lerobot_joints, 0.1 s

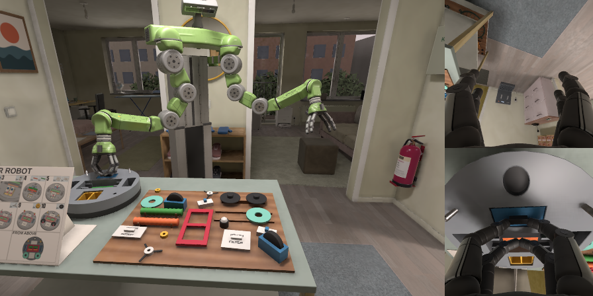R joints 93 -25 50 78 156 115 -8, 115 -567 87, 25 -17 -95, 51 86 -2, 25, tips 18 -21 146, 18 21 146, -18 6 142, -18 -6 142. L joints 37 11 39 69 155 129 -5, 549 456 221, 41 -14 -90, 32 95 0, 126, tips 18 74 147, 18 -74 147, -18 -74 147, -18 74 147. Torso joints 788. Base. Camera 1175 -658 506, -77 55 -31, 59 81 -1
{"right_j1.pos": 93.0, "right_j2.pos": -24.8, "right_j3.pos": 49.6, "right_j4.pos": 78.1, "right_j5.pos": 156.2, "right_j6.pos": 115.2, "right_j7.pos": -8.4, "right_grip.pos": 20, "right_thumb_x.pos": 18.1, "right_thumb_y.pos": -20.8, "right_thumb_z.pos": 146.5, "right_index_x.pos": 18.4, "right_index_y.pos": 20.7, "right_index_z.pos": 146.3, "right_middle_x.pos": -18.4, "right_middle_y.pos": 6.0, "right_middle_z.pos": 141.6, "right_ring_x.pos": -18.4, "right_ring_y.pos": -6.0, "right_ring_z.pos": 141.7, "left_j1.pos": 36.9, "left_j2.pos": 11.2, "left_j3.pos": 39.0, "left_j4.pos": 68.7, "left_j5.pos": 154.7, "left_j6.pos": 129.0, "left_j7.pos": -4.6, "left_grip.pos": 100, "left_thumb_x.pos": 18.4, "left_thumb_y.pos": 74.0, "left_thumb_z.pos": 146.6, "left_index_x.pos": 18.4, "left_index_y.pos": -74.0, "left_index_z.pos": 146.6, "left_middle_x.pos": -18.4, "left_middle_y.pos": -74.0, "left_middle_z.pos": 146.6, "left_ring_x.pos": -18.4, "left_ring_y.pos": 74.1, "left_ring_z.pos": 146.5, "t1.pos": 788.1, "forward.pos": 0.0, "left.pos": 0.0, "turn_left.pos": 0.0}

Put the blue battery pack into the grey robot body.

{"right_j1.pos": 93.1, "right_j2.pos": -24.0, "right_j3.pos": 47.0, "right_j4.pos": 77.1, "right_j5.pos": 158.1, "right_j6.pos": 111.5, "right_j7.pos": -7.1, "right_grip.pos": 9, "right_thumb_x.pos": 18.3, "right_thumb_y.pos": -5.0, "right_thumb_z.pos": 140.5, "right_index_x.pos": 18.4, "right_index_y.pos": -3.0, "right_index_z.pos": 137.2, "right_middle_x.pos": -18.4, "right_middle_y.pos": -0.7, "right_middle_z.pos": 138.6, "right_ring_x.pos": -18.4, "right_ring_y.pos": 1.1, "right_ring_z.pos": 138.7, "left_j1.pos": 36.8, "left_j2.pos": 11.1, "left_j3.pos": 39.1, "left_j4.pos": 68.7, "left_j5.pos": 154.6, "left_j6.pos": 129.1, "left_j7.pos": -4.6, "left_grip.pos": 100, "left_thumb_x.pos": 18.4, "left_thumb_y.pos": 74.0, "left_thumb_z.pos": 146.6, "left_index_x.pos": 18.4, "left_index_y.pos": -74.0, "left_index_z.pos": 146.6, "left_middle_x.pos": -18.4, "left_middle_y.pos": -74.0, "left_middle_z.pos": 146.6, "left_ring_x.pos": -18.4, "left_ring_y.pos": 74.1, "left_ring_z.pos": 146.5, "t1.pos": 787.9, "forward.pos": -0.1, "left.pos": -0.2, "turn_left.pos": 0.0}
